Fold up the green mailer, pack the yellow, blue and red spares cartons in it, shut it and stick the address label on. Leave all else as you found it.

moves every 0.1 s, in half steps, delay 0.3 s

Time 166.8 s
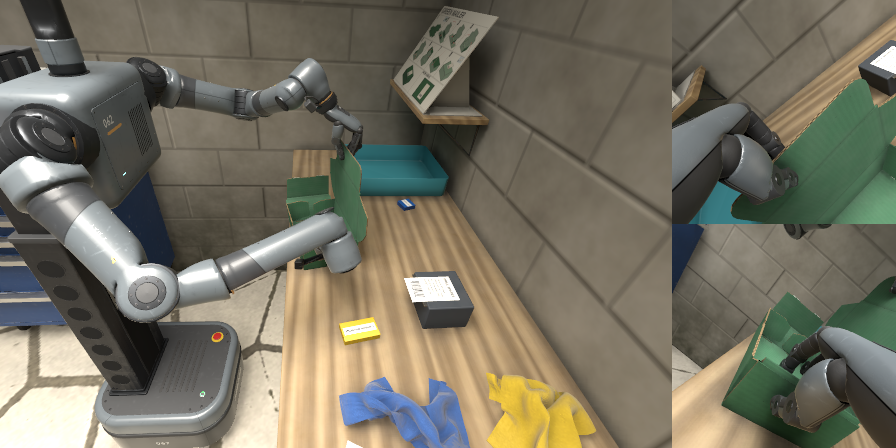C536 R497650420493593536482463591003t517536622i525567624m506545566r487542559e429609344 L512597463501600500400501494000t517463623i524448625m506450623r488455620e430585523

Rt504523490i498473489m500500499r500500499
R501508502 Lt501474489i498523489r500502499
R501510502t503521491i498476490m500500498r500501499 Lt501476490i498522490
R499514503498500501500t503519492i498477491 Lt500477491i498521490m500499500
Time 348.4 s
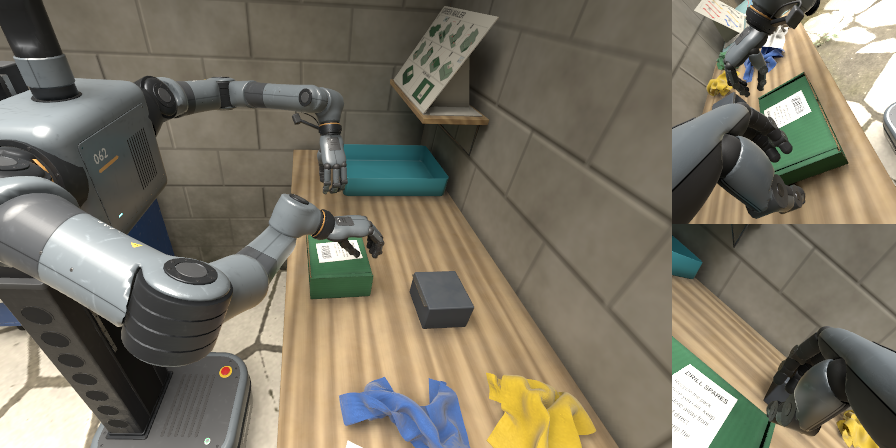C536 R524631404536593510590463524020t517528623i525565625m506565625r486565621e464571306 L499619460493599509468490594040t517482624i526425625m506425625r485425621e415574514

R501534502
R499522498
R499510498500500500500
R500508500
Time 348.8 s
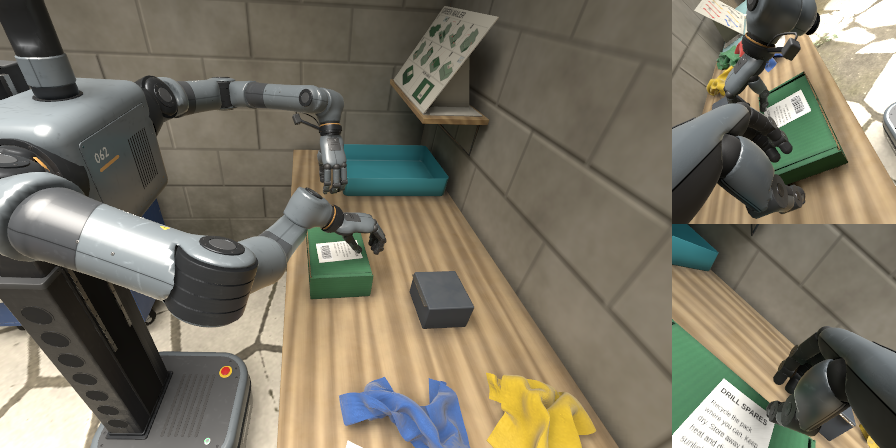C536 R527638414530595508592469524020t517528623i525565625m506565625r486565621e467574319 L499620461493599508468490594040t517482624i526425625m506425625r485425621e415574514

Rt499498501
hold
hold
hold
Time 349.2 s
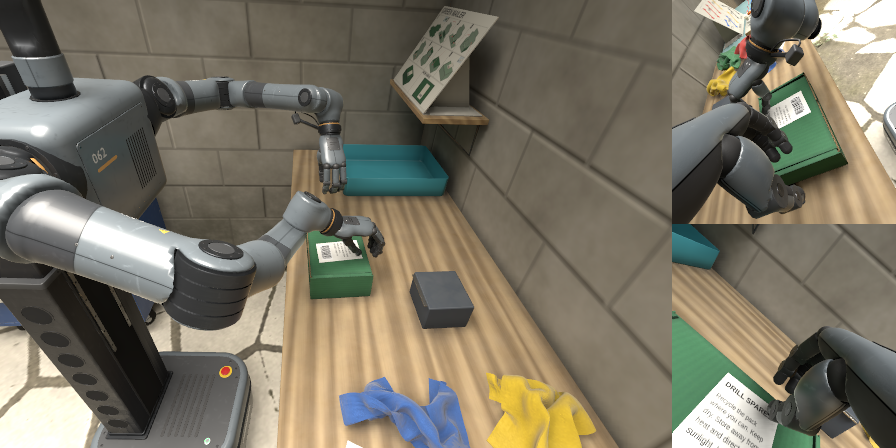C536 R526640414530595508592469524018t517530623i525565625m506565625r486565621e467576319 L499619460494599509468490594040t517482624i526425625m506425625r485425621e415574514

Rt500497501 L504500498
hold
L504502500
Rt500496500
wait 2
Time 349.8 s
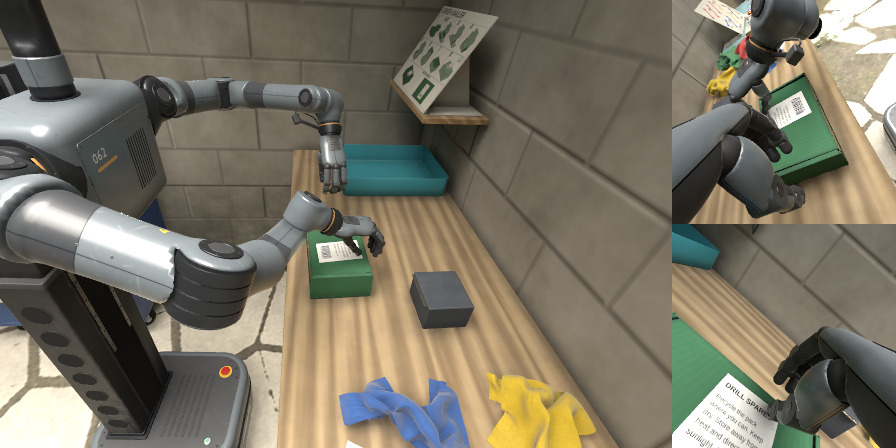C536 R526640414530595508592469525018t517530624i525565625m506565625r486565621e467576319 L499619460493599509468490594040t517482624i526425625m506425625r485425621e415575514

R501480497t500491501i500505500m500505500r500505500
R500454489t500484500i501510500m500511500r499510500
R495444463502500495500t500489500
R485452437502500490500t500497500e483470431
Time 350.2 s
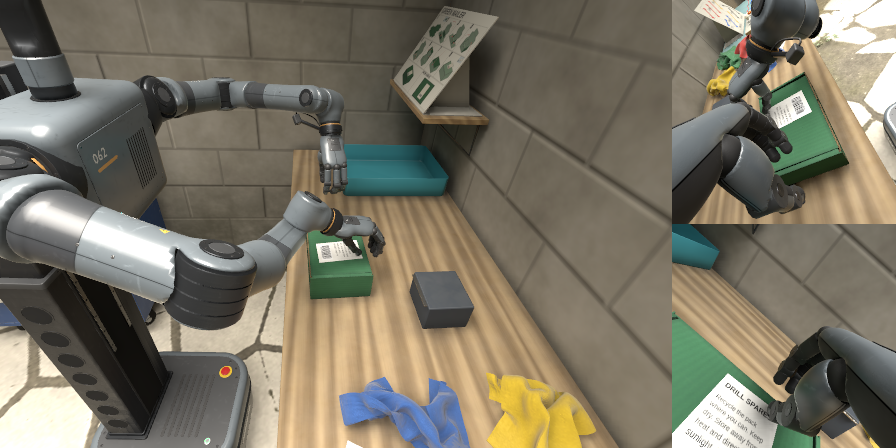C536 R526639413530595508592469525020t517529623i525565625m506565625r486566621e467576319 L499619460493599509468490594040t517482624i526425625m506425625r485425621e416575513

R481460419503500488500e473472418
R480466410505500487500e460482410
R480472406503500488500t500501500e451484410
R481470408503500488500e444480413
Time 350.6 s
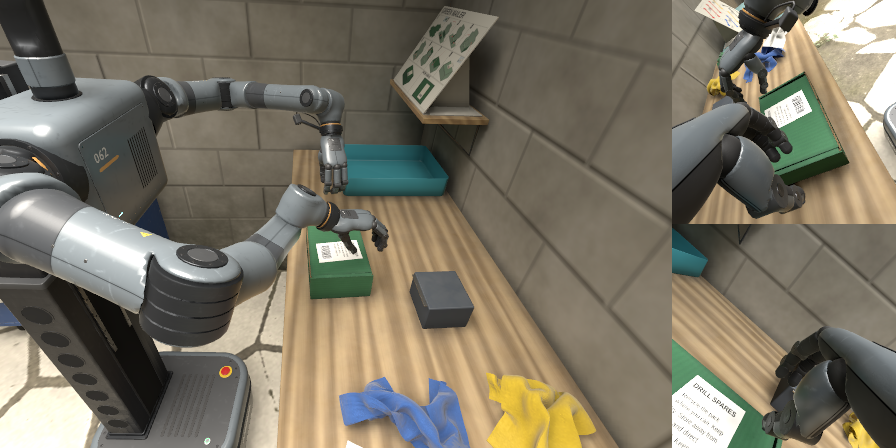C536 R525628404535593509590464524042t517517624i526575625m506575625r485575621e465570310 L499619460493599509468490594040t517482624i526425625m506425625r485425621e416575514

R479472409502500486500e438480418
R480474415503500488500e435476426
R487484447503500492500
R496496482
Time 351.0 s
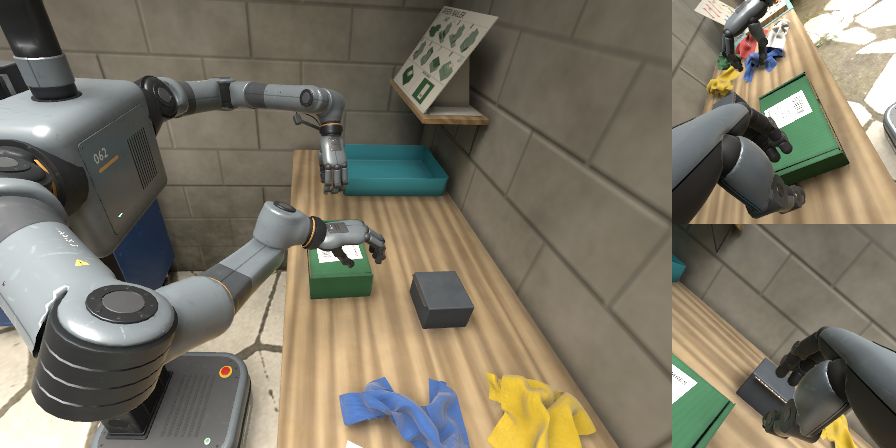C536 R521621384544589512586454523040t517518624i526575625m506575625r485575621e455566291 L499620460493599509468490594040t517482624i526425625m506425625r485425621e416575514

hold
hold
hold
hold
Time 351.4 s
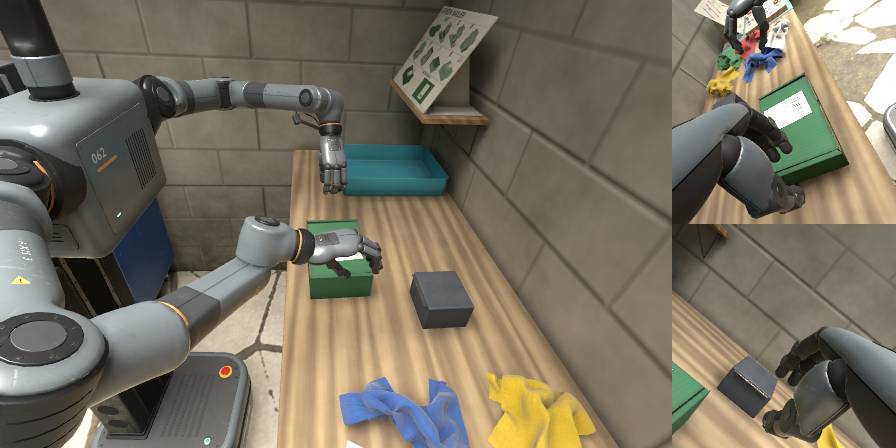C536 R518618374549586513583450522040t517518624i526575625m506575625r485575621e446563281 L499619460493599509468490594040t517482624i526425625m506425625r485425621e416574513

R498500496 L497498497
L497498499
L498498501
hold
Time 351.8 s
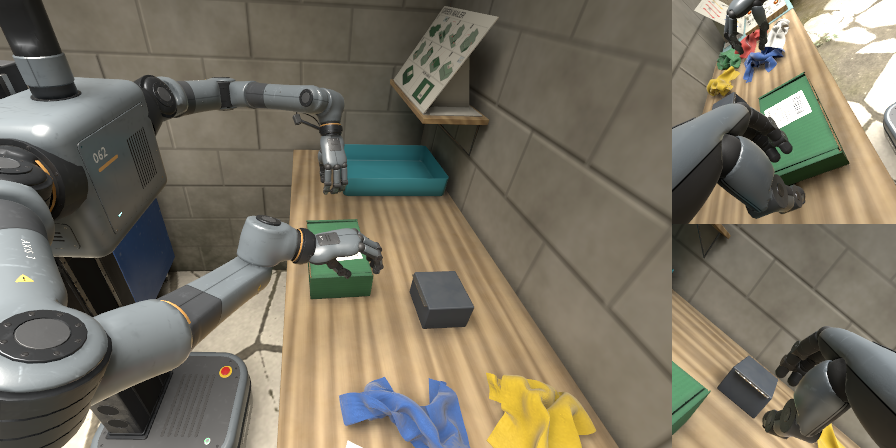C536 R519618374549586513583450522040t517518624i526575625m506575625r485575621e446563281 L499619460493599509468490594040t517482624i526425625m506425625r485425621e416574514

hold
L499500498
hold
hold
hold
